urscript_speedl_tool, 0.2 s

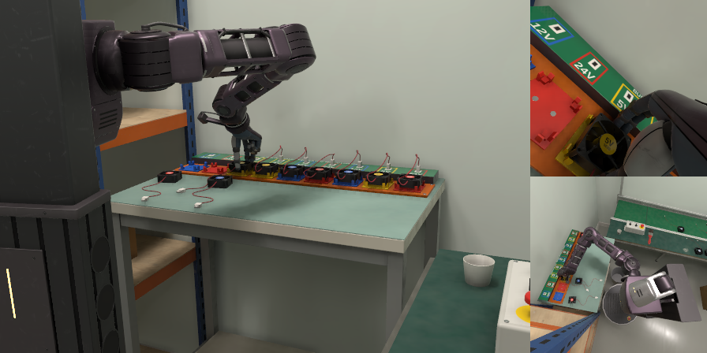R -67 345 1472, -1 100 0, 42 1 91, 53, tips 12 5 104, 19 70 106, 6 70 105, -9 36 47, -18 35 43. Base. Camera 379, -1 25 97, 100 3 0

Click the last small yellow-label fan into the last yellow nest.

speedl(in_tool([0.000, 0.000, -0.046, 0.00, 0.00, 0.00]), a=5)
rq_move(41)
set_thumb([0.002, -0.002, 0.002])
set_index([0.004, 0.012, 0.001])
set_middle([-0.005, 0.009, 0.000])
set_ring([0.000, -0.002, 0.016])
set_little([0.002, -0.007, 0.016])
set_base([0.000, 0.000, 0.00])
